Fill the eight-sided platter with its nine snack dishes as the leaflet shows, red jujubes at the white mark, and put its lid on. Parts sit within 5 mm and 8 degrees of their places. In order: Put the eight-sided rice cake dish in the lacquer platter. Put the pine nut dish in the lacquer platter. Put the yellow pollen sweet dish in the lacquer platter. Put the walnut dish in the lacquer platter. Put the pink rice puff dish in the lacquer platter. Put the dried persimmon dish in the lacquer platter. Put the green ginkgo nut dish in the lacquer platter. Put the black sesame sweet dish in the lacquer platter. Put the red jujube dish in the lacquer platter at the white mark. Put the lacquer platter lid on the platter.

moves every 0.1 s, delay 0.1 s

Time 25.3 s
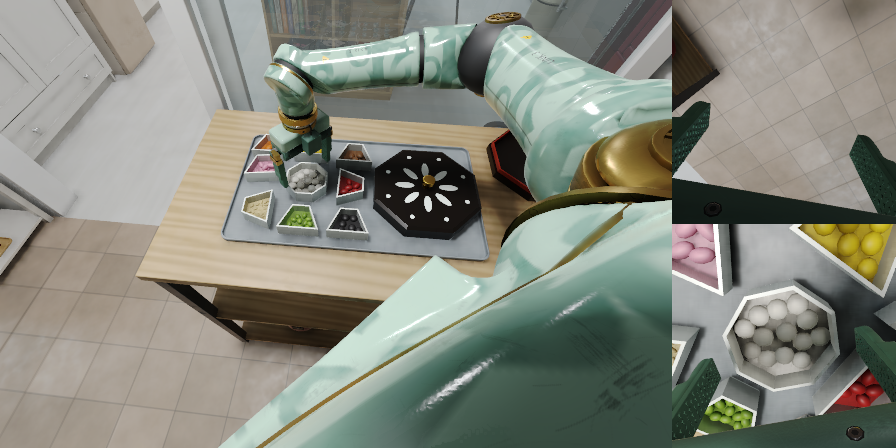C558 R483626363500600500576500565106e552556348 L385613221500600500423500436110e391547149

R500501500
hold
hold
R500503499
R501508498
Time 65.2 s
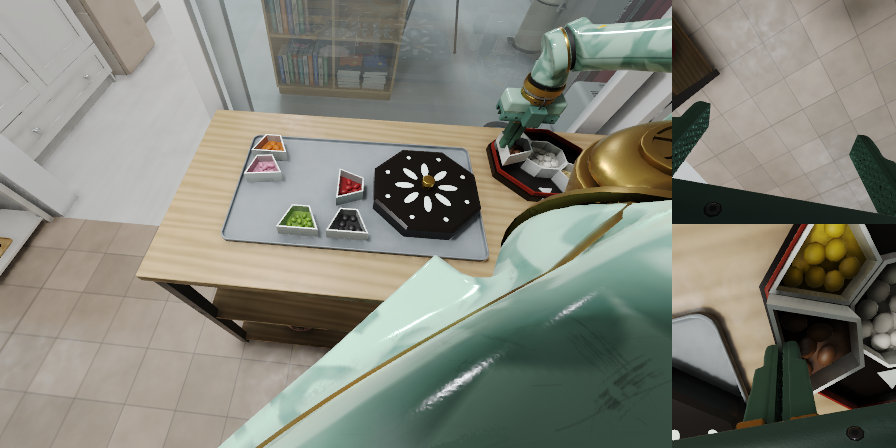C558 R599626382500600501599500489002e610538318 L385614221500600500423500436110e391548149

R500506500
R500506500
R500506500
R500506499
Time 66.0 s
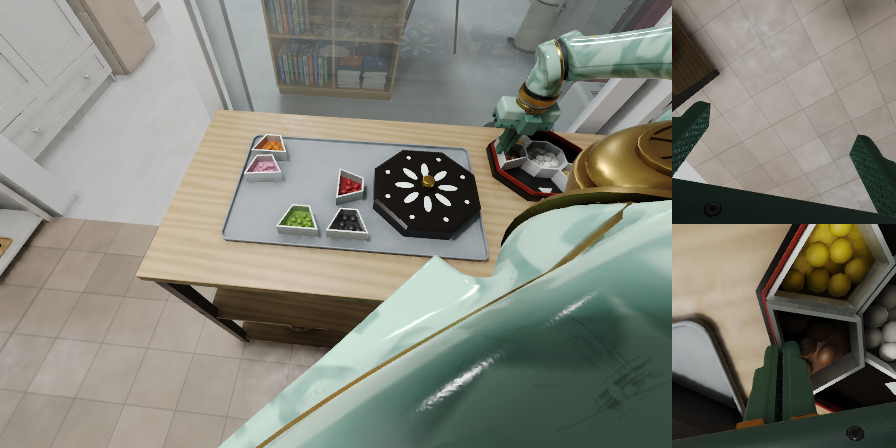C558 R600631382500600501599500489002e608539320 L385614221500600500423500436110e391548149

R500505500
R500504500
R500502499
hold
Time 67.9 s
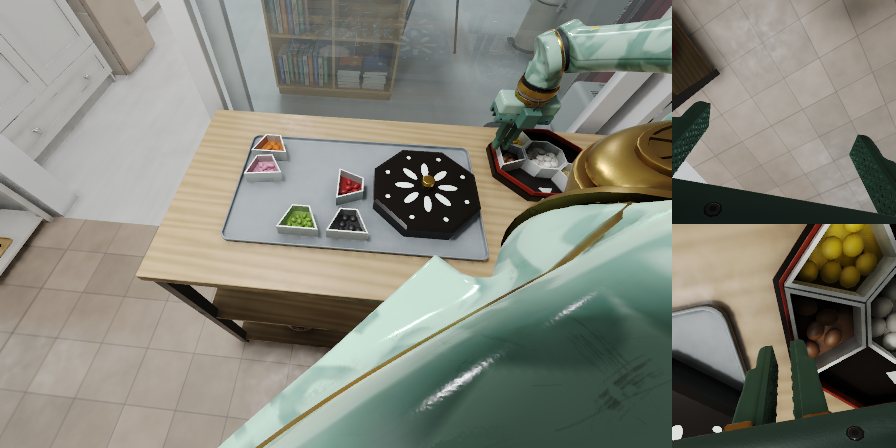C558 R595625382500600501600500494012e610538319 L385614221500600500423500436110e391548149

R456497495499484500500
R446500494499481500500
R438501493500479500500
R435500492500478501500
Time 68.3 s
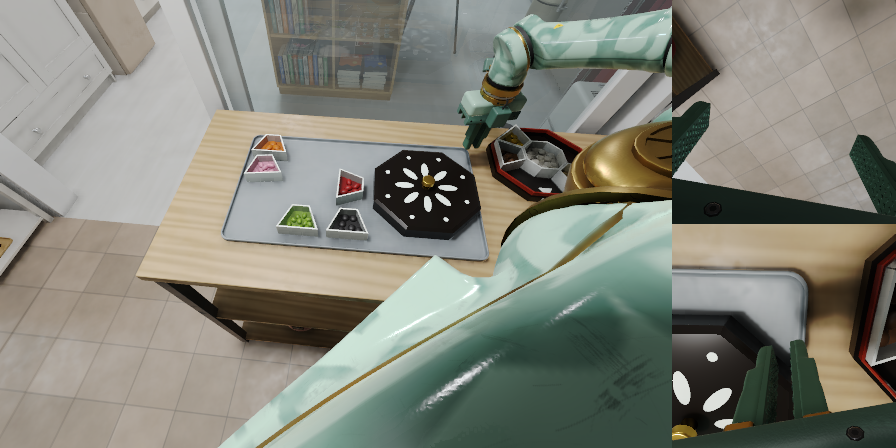C558 R575624380500600501598500519012e607538321 L385614221500600500423500436110e391548149

R434500492500477501500
R434501492500477500500
R434501492500477500500
R434500493500477500500e465512526
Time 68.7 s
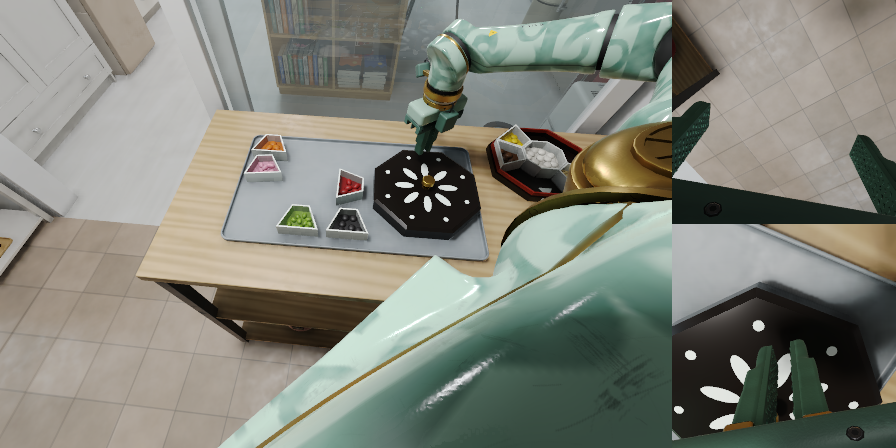C558 R549624377500600501588500547012e599543330 L385614221500600500423500436110e391548149

R435500492499477500500e459509527
R435500493500477501500
R435501492500477501500
R434500492500477500500
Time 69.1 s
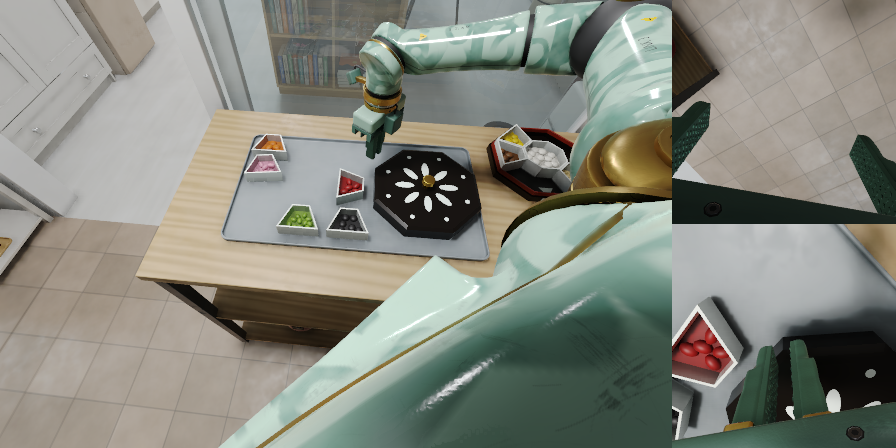C558 R517624373500600500563500577012e582547341 L385613221500600500423500436110e391547149

R434500492500478500500
R434500492500478501500
R435500493500477501500
R438501493500478500500
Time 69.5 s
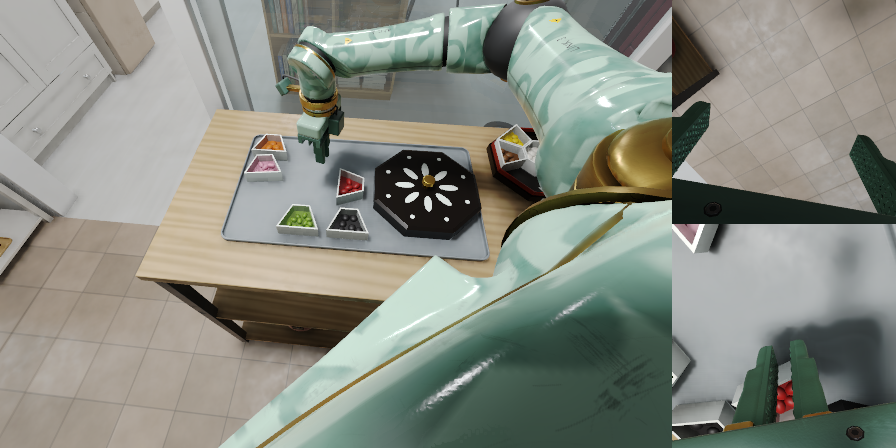C558 R492623370500600500538500593012e559551348 L385613221500600500423500436110e391547149

R441501493500480500500
R449501494500483501500
R459503496501486501500
R472505497501490501500
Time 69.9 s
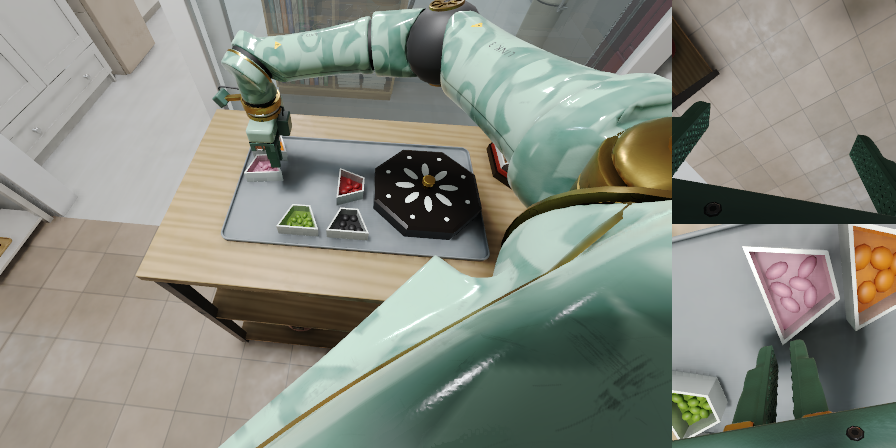C558 R467624367501600499508501600012e534552348 L385613221500600500423500436110e391547149

R482506498500493501500
R491505500
R497504500
hold
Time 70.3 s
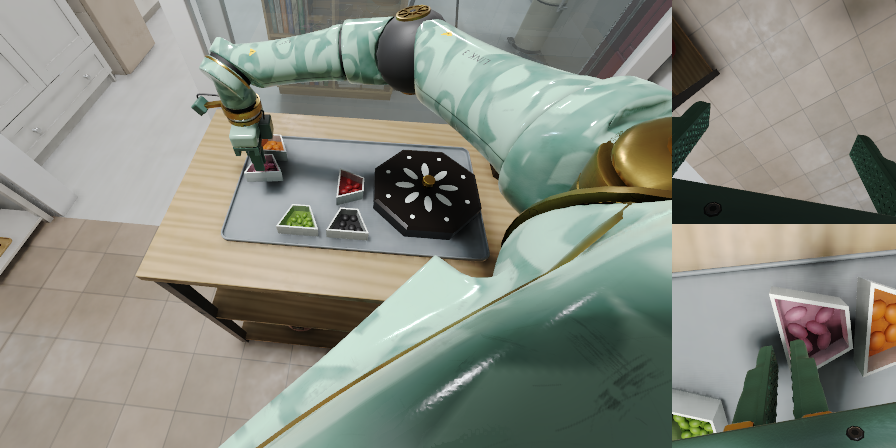C558 R457626367500600500497500600012e524553345 L385613221500600500423500436110e391547149

R501501500
hold
R501501500500499500500
hold
R500500500
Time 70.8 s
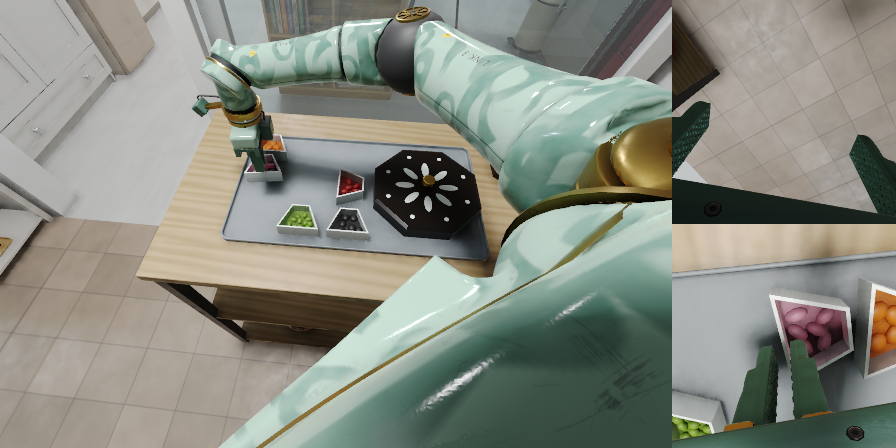C558 R457626367500600500496500600012e524553345 L385613221500600500423500436110e391547149

R500500500
R500504500
R500509500501501500500
R500513500
R500514500
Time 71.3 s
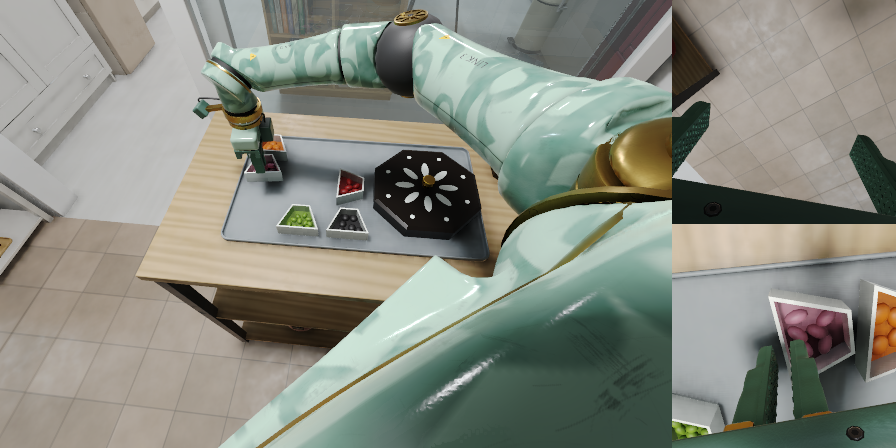C558 R457628367500600500497500600012e524554345 L385613221500600500423500436110e391547149

R501511499
R500506499
R500502500
hold
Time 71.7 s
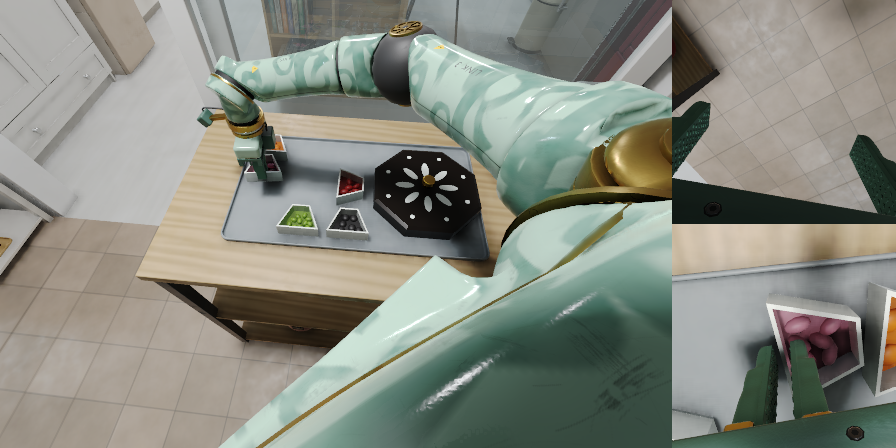C558 R457632367500600500497500600012e523557344 L385613221500600500423500436110e391547149

hold
R501500500500500500488
hold
hold
hold
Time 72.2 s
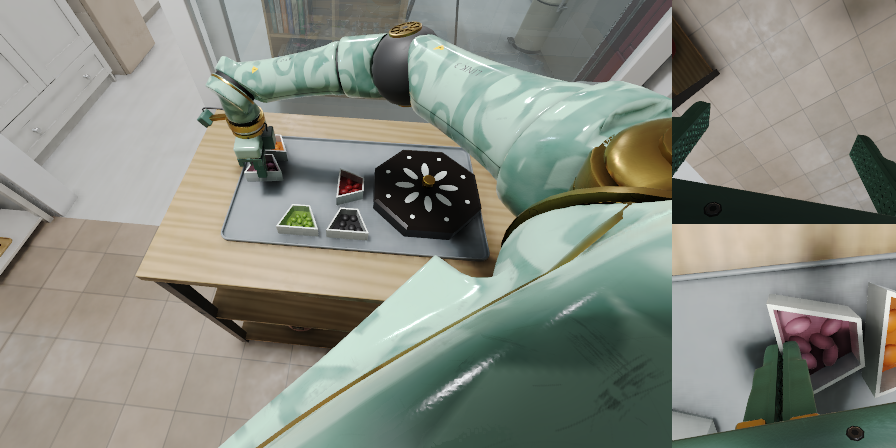C558 R457632367500600500497500600002e523557344 L385613221500600500423500436110e391547149

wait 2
R500497500
R500492500
R500485499
R501480499
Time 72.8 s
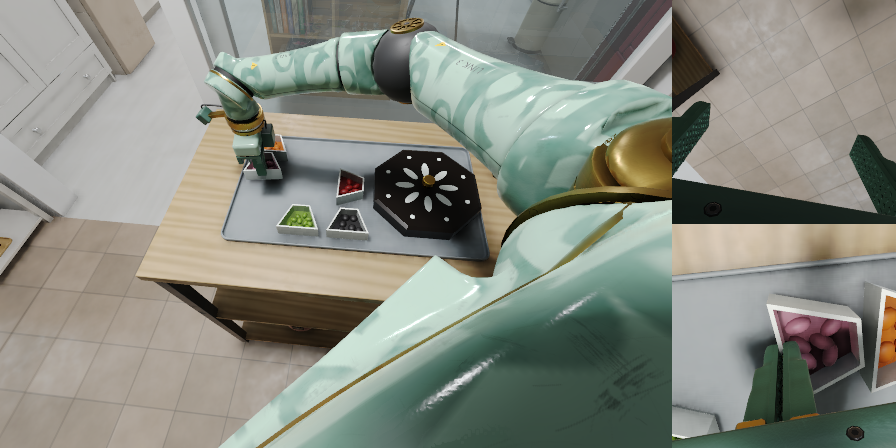C558 R457630367500600500497500600002e523556344 L385613221500600500423500436110e391547149

R504477500
R507475500500501500500
R516477499500503500500
R526480499500505500500
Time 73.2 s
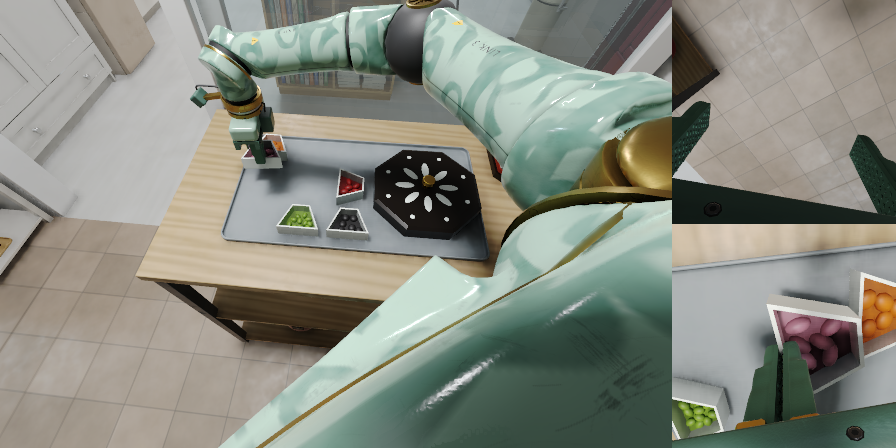C558 R459620367500600501498499600002e527550347 L385613221500600500423500436110e391547149

R539485499499507500500
R549491499499508500500
R558496499499510500500
R565499498499512499500
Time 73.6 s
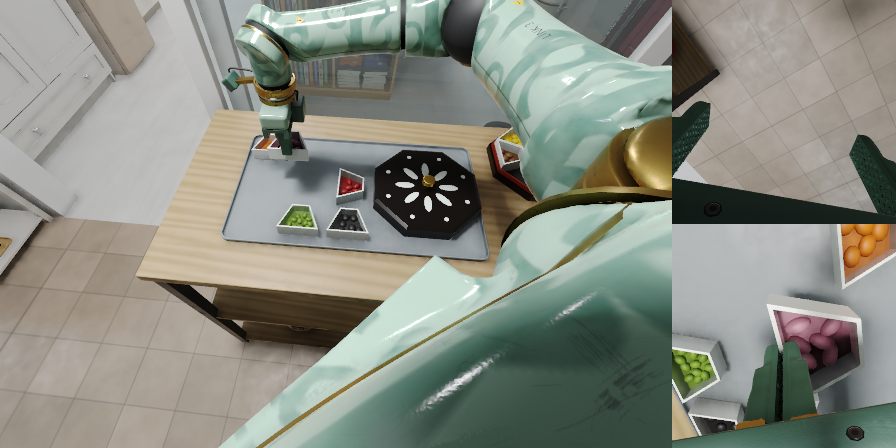C558 R477614366499600501509499600002e544546350 L385613221500600500423500436110e391547149

R568500498500512499500
R569500498500512499500
R569501497499513499500
R569501497499513500500
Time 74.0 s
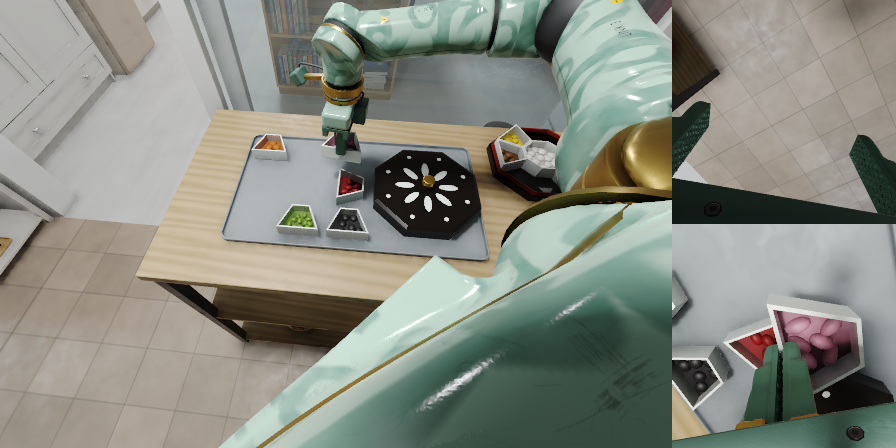C558 R506614366500600501527499596002e571545346 L385613221500600500423500436110e391547149

R569501498499512500500
R568501498499512499500
R568501498500512499500
R569501498500512499500
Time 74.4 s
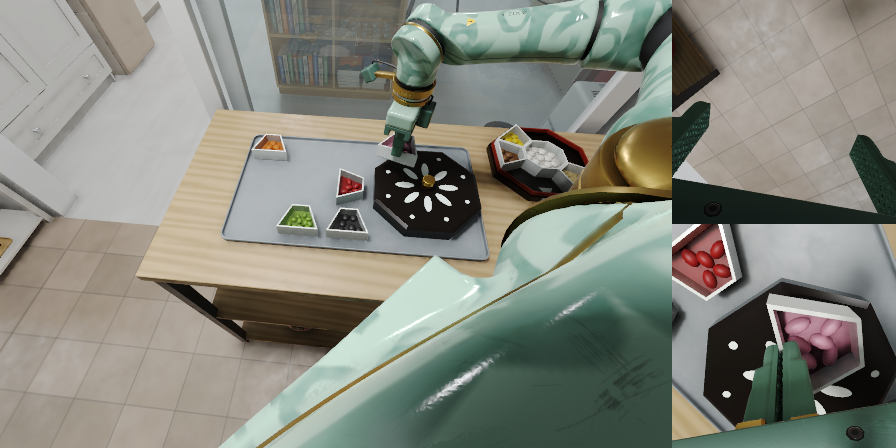C558 R535614365500600500544500590002e595542333 L385613221500600500423500436110e391547149

R569500499500513500500
R568500498500513500500
R567500498500512499500e527494460
R567500498499512499500e521496464
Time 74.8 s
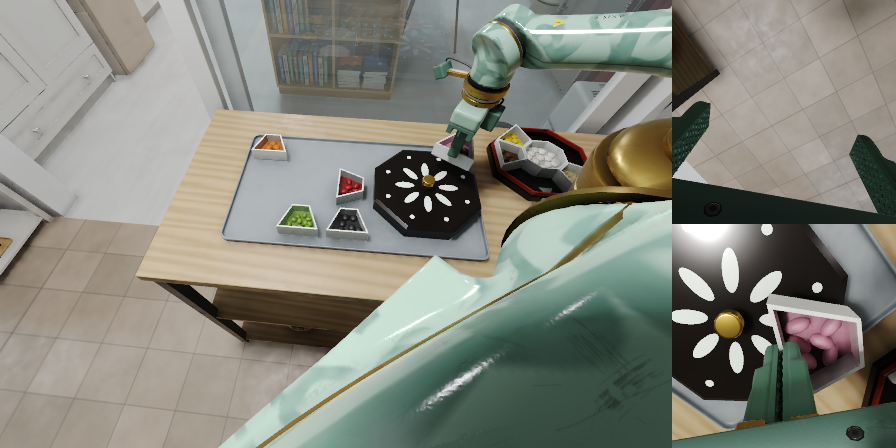C558 R565614364499600501560500580002e612537316 L385613221500600500423500436110e391547149

R565501499499512500500e517496467
R562502499500511500500e513496471
R553505499501509499500
R543509499500508499500
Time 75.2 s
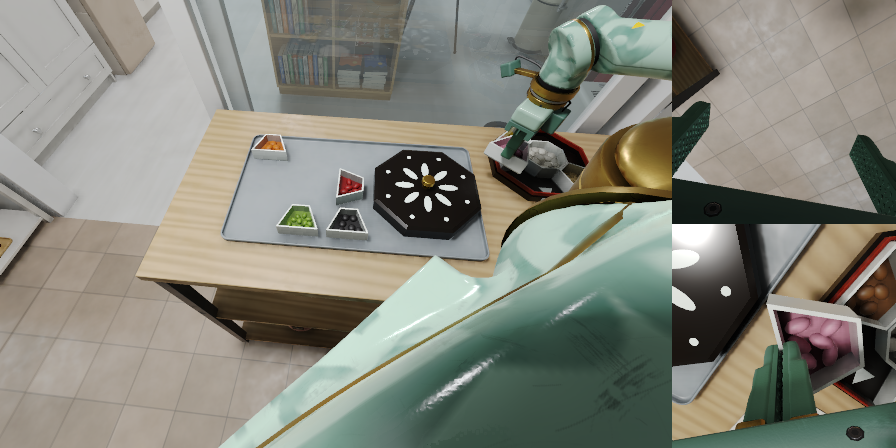C558 R592614363499600500573501569002e619536301 L385613221500600500423500436110e391547149

R531513499500506499500
R520515499500504499500
R510513500
R504509500
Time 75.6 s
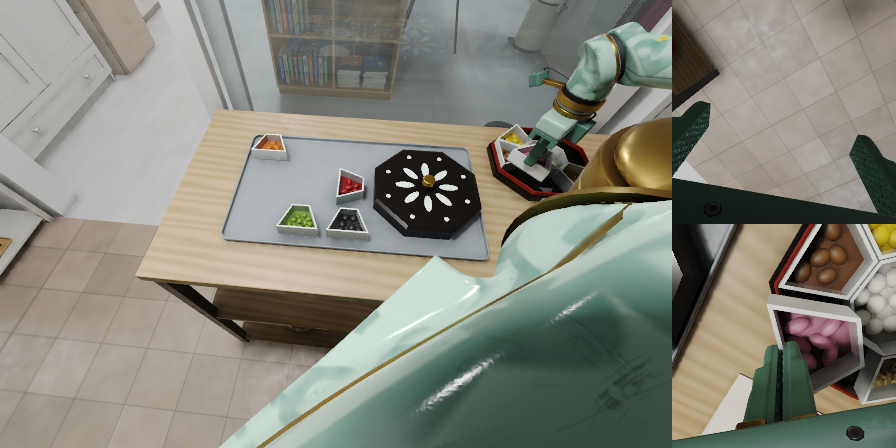C558 R604619363500600500578500563002e620536298 L385613221500600500423500436110e391547149

R501505500
hold
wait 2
R499501500
R499504500501500500500
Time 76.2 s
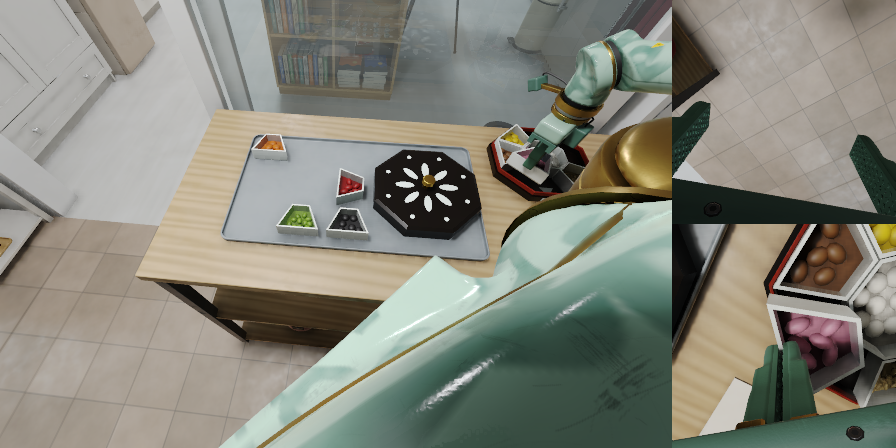C558 R605622363500600500578500563002e620536299 L385613221500600500423500436110e391547149

R500506500
R500506500
R500505500
R501505500
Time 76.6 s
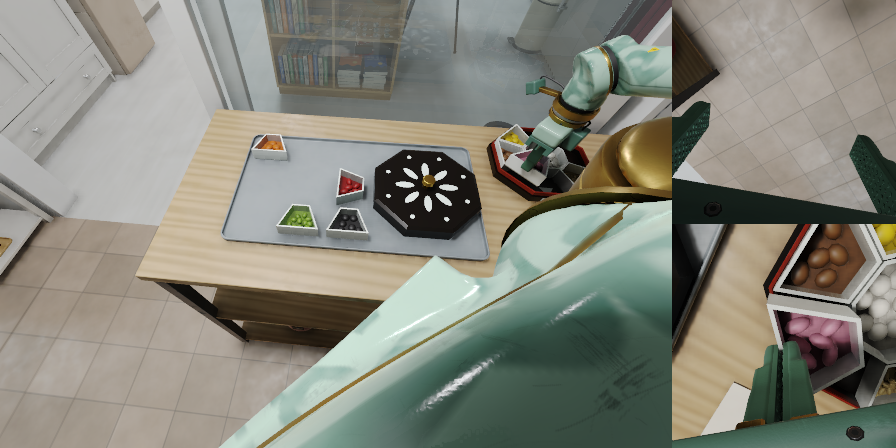C558 R605624363500600501578499563002e620537299 L385613221500600500423500436110e391547149

R502505501
R502505501
R501505501
R501505500e500506501
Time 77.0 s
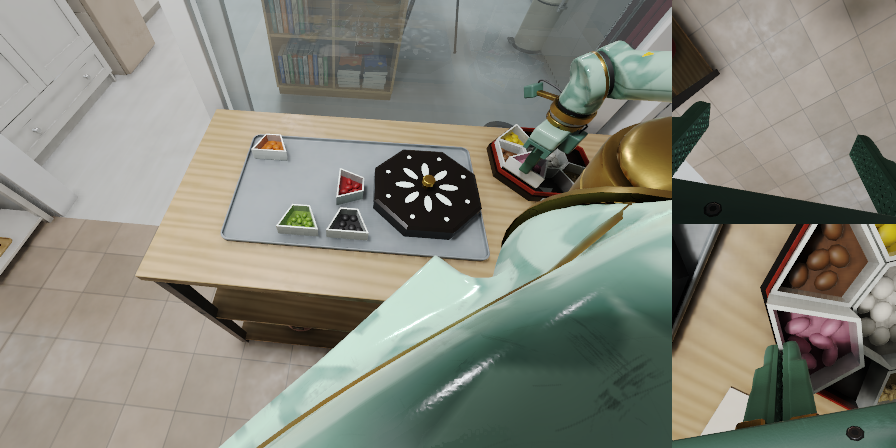C558 R605626363500600501578499563002e620537300 L385613221500600500423500436110e391547149

R500506500
R500506499
R500506499
R499506499
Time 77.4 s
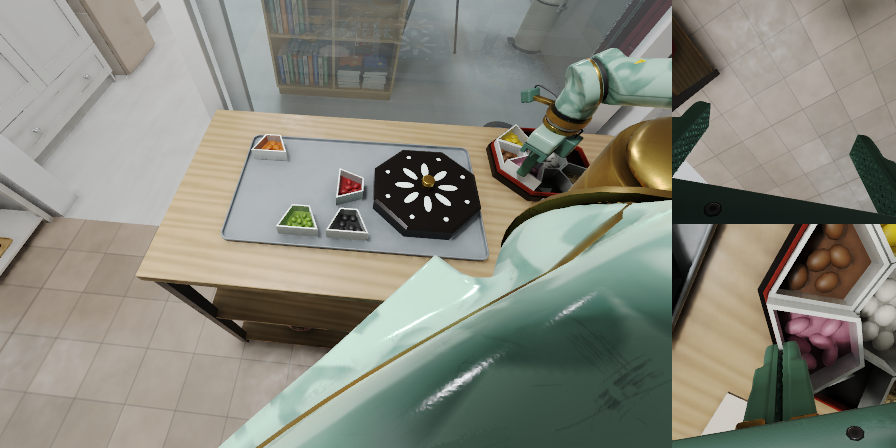C558 R605628363500600501578499563002e619539301 L385613221500600500423500436110e391548149

R499506500
R500505500
R500505499
R500505499
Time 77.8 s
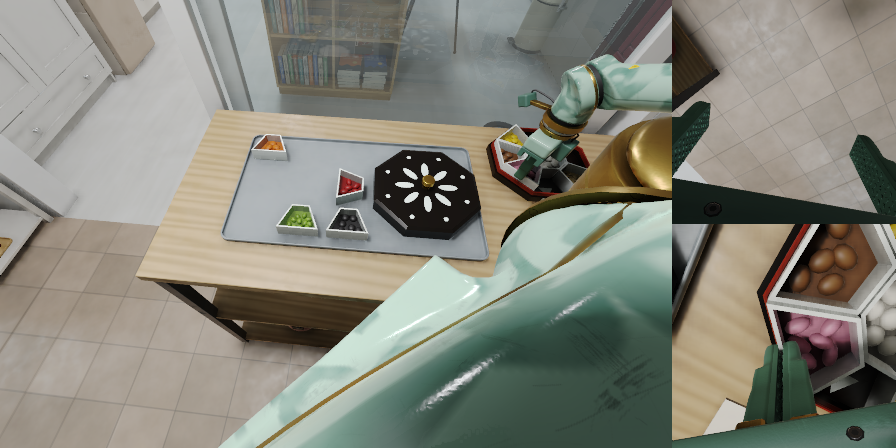C558 R605631363500600501578499563002e619540302 L385613221500600500423500436110e391548149

R500504500
hold
hold
R500501500500500501510
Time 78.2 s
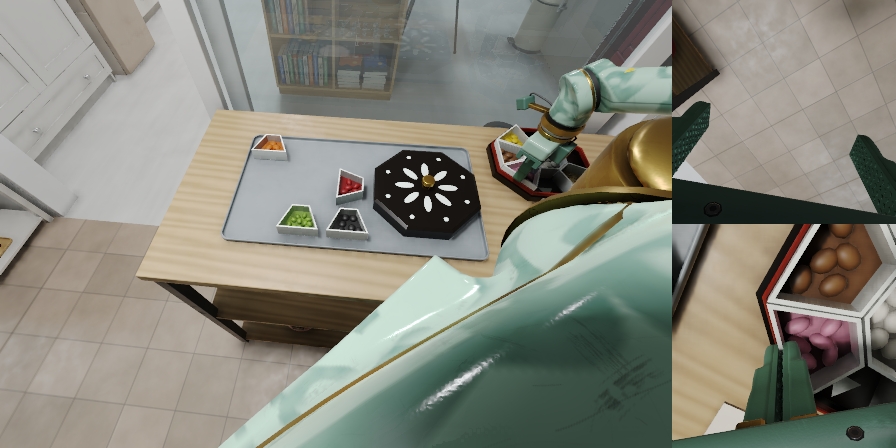C558 R605632363501600501578499563002e619540303 L385613221500600500423500436110e391548149

hold
hold
hold
hold
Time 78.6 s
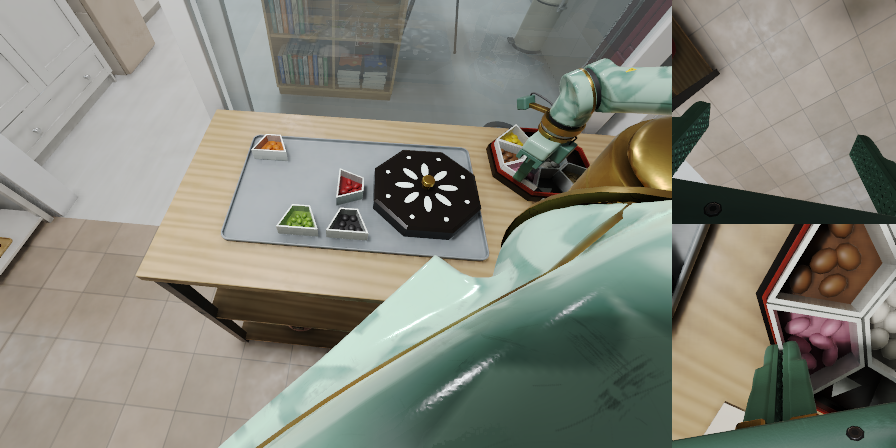C558 R605632363500600500578500563002e619540303 L385613221500600500423500436110e391548149

hold
hold
hold
R500497499
R500493499
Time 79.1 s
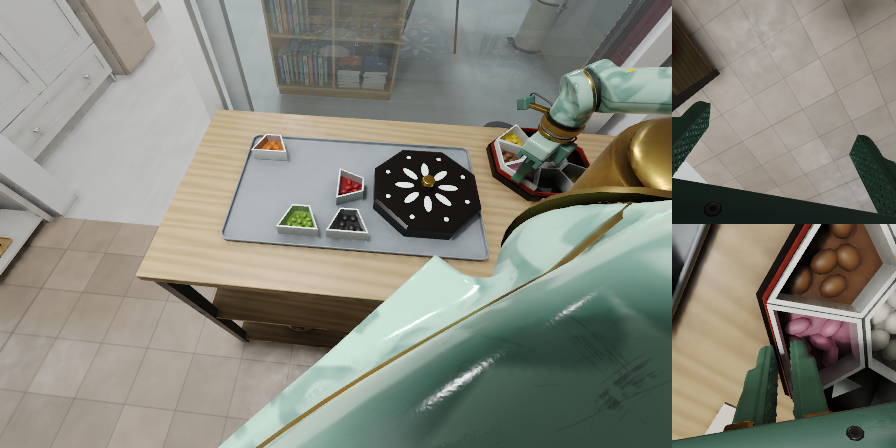C558 R605632363500600501578500563012e619540303 L385613221500600500423500436110e391548149

R498489500500501499500
R496486501500503499500
R488485502500506500500
R479487503500509500500
